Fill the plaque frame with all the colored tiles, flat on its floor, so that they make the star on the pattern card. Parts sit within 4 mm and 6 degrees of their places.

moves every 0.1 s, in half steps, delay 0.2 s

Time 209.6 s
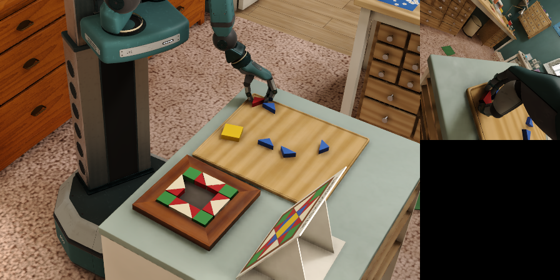C541 R551832693502598483600498498031t516524624i523571625m506570625e500695704

R500500500502502499500
R500500497507512499500
R499498493516522500500
R499498490520528498500
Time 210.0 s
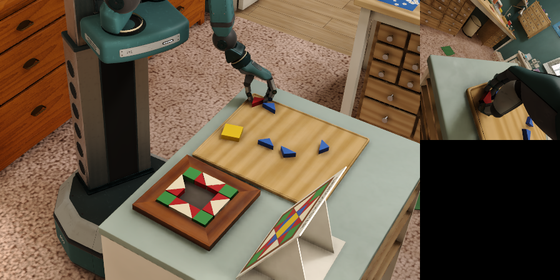C541 R551832693502599485600497495030t515524624i523570625m506570625e500695704

R499498490519528497500i500499500
R499500493513518497500t501505499i500498499m500498499
R499500496504508499500t501507498i500497499m500497499
hold
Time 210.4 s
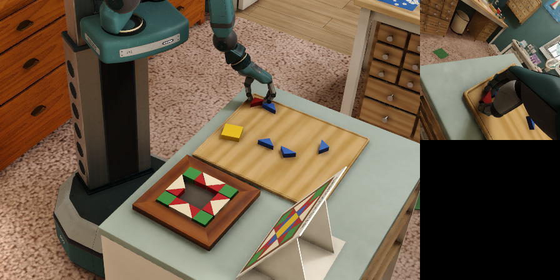C541 R551832692502600497597498477028t515526624i523568625m506569625e500695702

R500500500t500504499i500498500
Rm500497499
hold
hold
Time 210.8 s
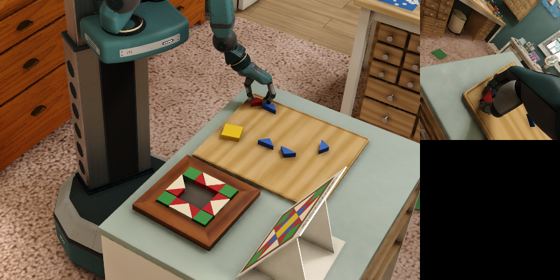C541 R551832691502600497597498477025t515528623i524567625m506568625e500695702

R500482500
R497462497
R492440485502506499500
R484432466504516499500
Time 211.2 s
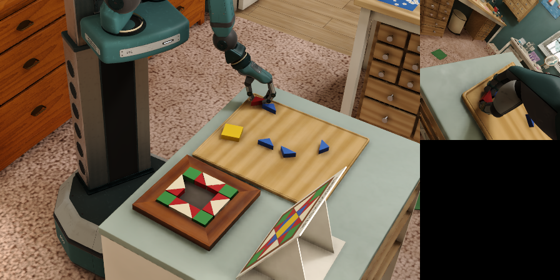C541 R551827691502600497597498476025t515528623i524567625m506568625e497692703

R468452430509532495500
R451480396510546494500
R444498376511554491500
R440500369512556489500
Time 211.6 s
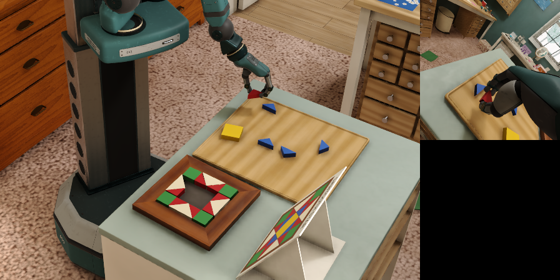C541 R545819679505600502590497457025t515528623i524567625m506568625e486686699

R438500368509556489500
R436500367509556489500
R435502365508554488500
R434502367508554488500
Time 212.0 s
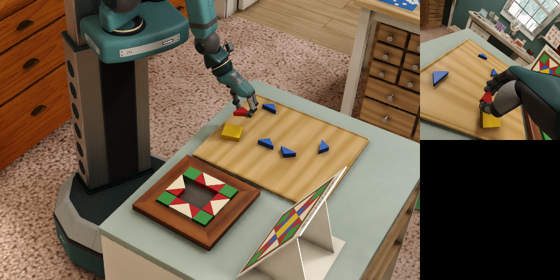C541 R535819654514599506567495425025t515528623i524567625m506568625e481686688

R432502368507552486500
R434500367505550485500
R433502370505548485500
R433502370505548485500
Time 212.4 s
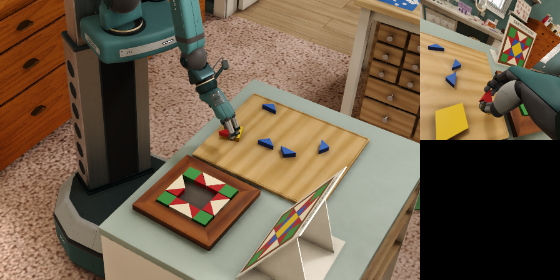C541 R523819628526596505535496406025t515528623i524567625m506568625e475689677

R432502371505546485500
R432502371502542485500
R436506378502536487500
R442510389499530490500
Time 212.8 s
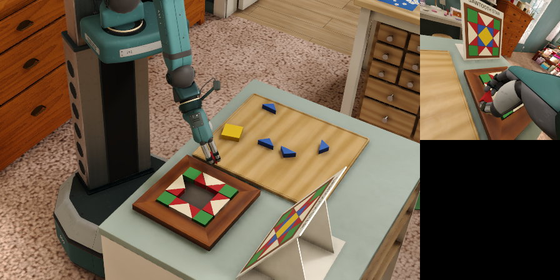C541 R512819602537593499503498400025t515528623i524567625m506568625e469694667

R454512415499520496500
R468512443
R482508470498504501500
hold
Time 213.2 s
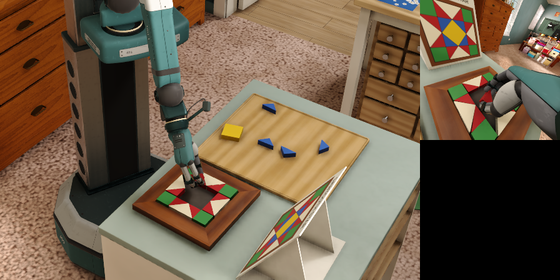C541 R503821585540591494488499401025t515528623i524567625m506568625e466699659

hold
hold
R500508500
R500518500499502498500
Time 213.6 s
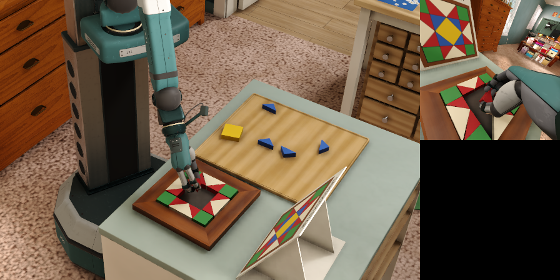C541 R502822583540591493487498401025t515528623i524567625m506568625e466700658

R500526500
R498528501
R500524500
R500522500t499502500m500498500
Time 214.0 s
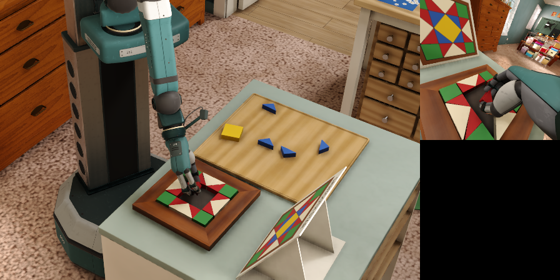C541 R502827583541591493487498401025t515528623i524567625m506568625e467703656

R500516500t500501500m500499500
R500514500t500499500i500501500m500501500
Rt500497500i500503500m500504500
Ri500503500
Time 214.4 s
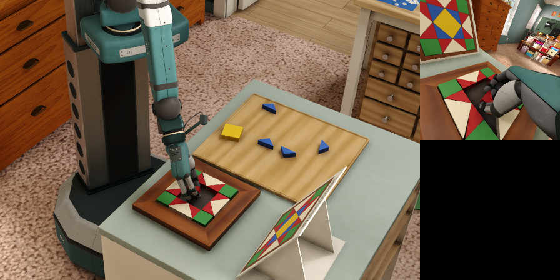C541 R503830583541591492487498401026t515527624i524567625m506568625e467706654

hold
hold
hold
R500498500
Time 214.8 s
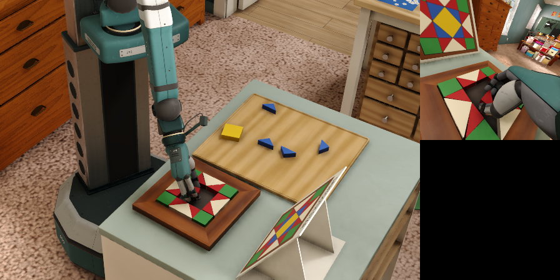C541 R503830583541591492487498401031t515525624i524570625m506572625e467706654

R500486500
R502472499500498503500t500494500i500506500m500505500
R508466491495488510500t500485500i500514500m500513500
R515470481489476521500
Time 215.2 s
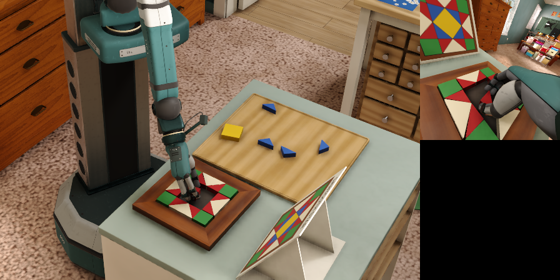C541 R503827583541591493487498401033t515524624i524571625m506573625e467704655

R522482470484466527500t500489500i500509500
R526492466481460533500m500503500
R529498466481458536500
R529498466481458536500
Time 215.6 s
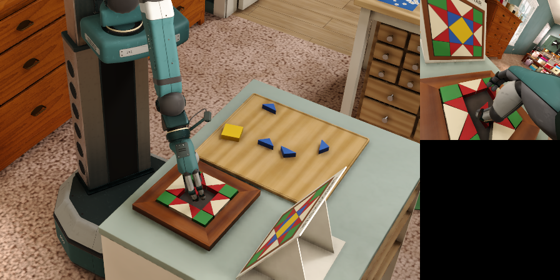C541 R506824578526596490510487401060t515509624i524584625m506584625e468704656

R523500475484466527500
R517500483487476519500
R511500491492488509500
R505500496
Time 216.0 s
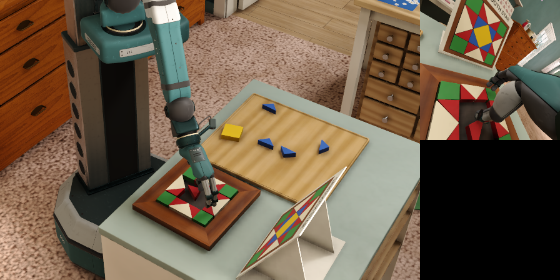C541 R510823572508598483538481410061t515508624i524585625m506585625e470707654

R500500500500500500500
hold
R499500498
R494502487500502500500
R489508478500504500500
R491520481
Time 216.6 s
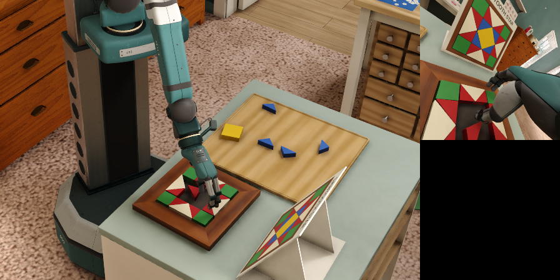C541 R510823571508598482539481410061t515508624i524585625m506585625e470708654

R493528492
R490522504
R482508510500502500500
R478500517
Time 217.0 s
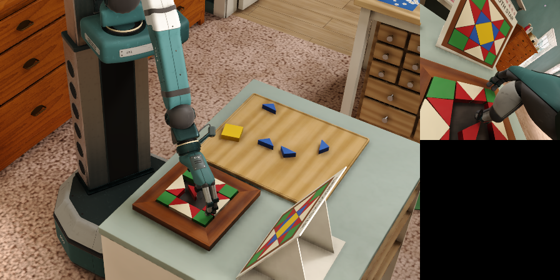C541 R508828568507598482537481409061t515508624i524585625m506585625e470711651

R479500521500502500500
R483500526
R485500529
R490500528
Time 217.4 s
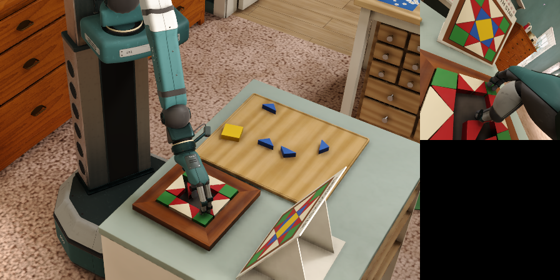C541 R505828572507598482536481409061t515508624i524585625m506585625e469709652

R494500527
R497500521
R500500516
hold
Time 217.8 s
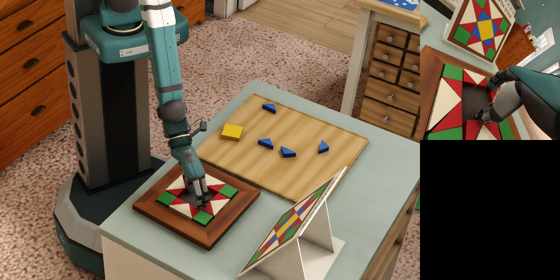C541 R503828577507598482536481409061t515508624i524585625m506585625e468706654

hold
hold
R502482499500500500500
R505464503500498500500
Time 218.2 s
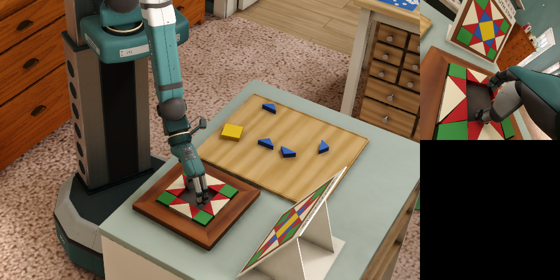C541 R503828579507598482536481409061t515508624i524585625m506585625e469706654

R521456530500494500500
R539460562500488500500
R555476593501482502500
R565490611501478502500
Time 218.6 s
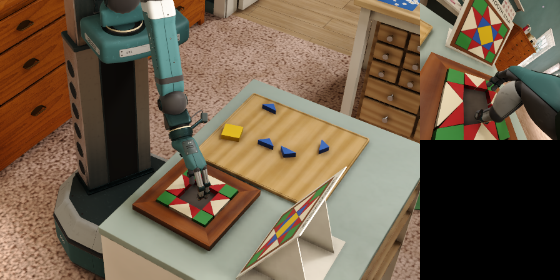C541 R507821585508598482540481410061t515508624i524585625m506585625e469699660

R570500619500474500500
R573500622498472501500
R574502624500472500500
R574500624500470500500
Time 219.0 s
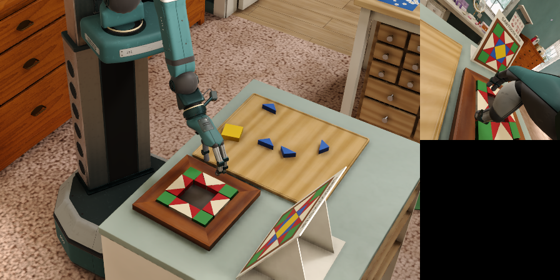C541 R520819608510598483555480419061t515508624i524585625m506585625e475694670

R574502624501468502500
R575502625501468502500
R575502625500468500500
R575500625500466500500
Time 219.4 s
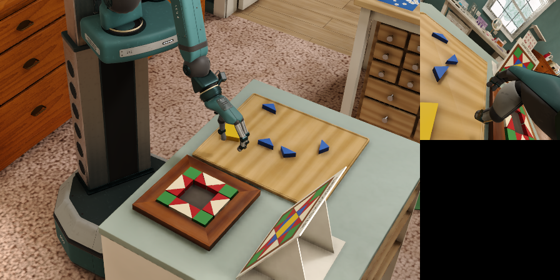C541 R534819632512598485571481433061t515508624i524585625m506585625e481691680

R577500627500466500500
R575500628500466500500
R575502628500466500500
R574504627500466500500
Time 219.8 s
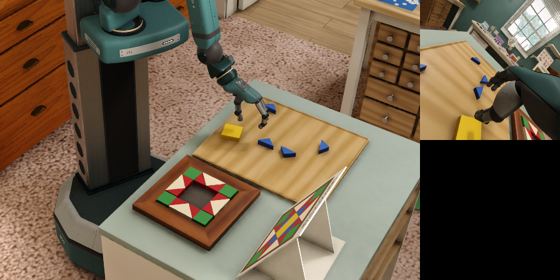C541 R546819654515598487584481449061t515508624i524585625m506585625e488690690

R570514619503470500500
R561526606504476499500
R546532579506486498500
R529528551506492498500
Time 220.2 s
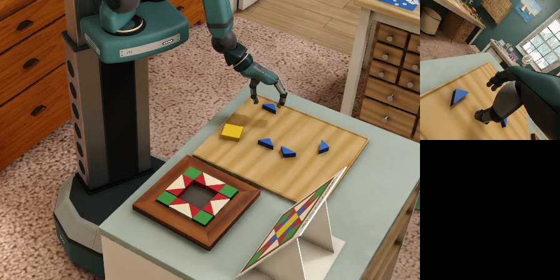C541 R561822680517598491594481470061t515508624i524585625m506585625e496693699

R515518526
hold
hold
hold
